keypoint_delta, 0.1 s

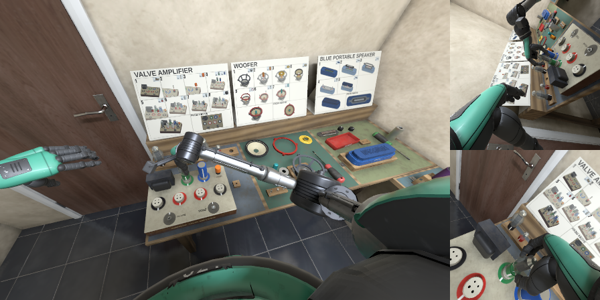R -154 462 333, 0 100 0, -55 -1 83, 32, tips 15 23 124, 23 70 126, 6 70 125, -10 43 56, -22 42 51. L -426 362 246, -6 85 53, -83 24 -50, 96, tips 15 12 123, 21 -106 124, 4 -106 125, -13 -107 122, -28 -104 102. Base. Head -14 46. Camera 603, 0 73 68, 100 -1 0

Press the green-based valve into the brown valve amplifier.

R500505500493500513509501488t504526493i498485496m500488496r500500500l501499500 L500500500 B500500500 E500499
